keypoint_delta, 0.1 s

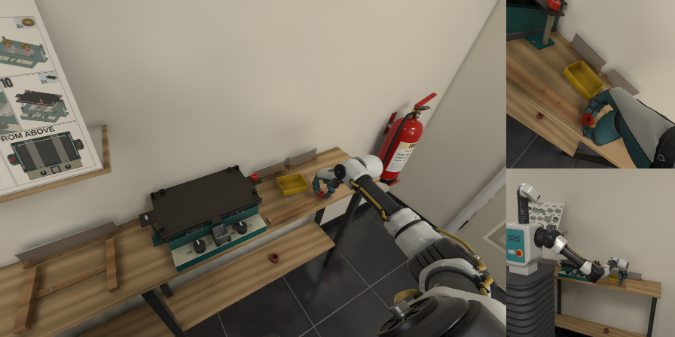R 263 625 581, 0 100 0, -54 0 84, 20, tips 15 30 124, 23 65 125, 7 65 125, -10 41 58, -21 40 52. Base. Head -28 40. Camera 662, 0 65 76, 100 0 0

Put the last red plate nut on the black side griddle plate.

R480477484495500515505500485t501513496i499493498m500495498r500501499l500500499 B500500500
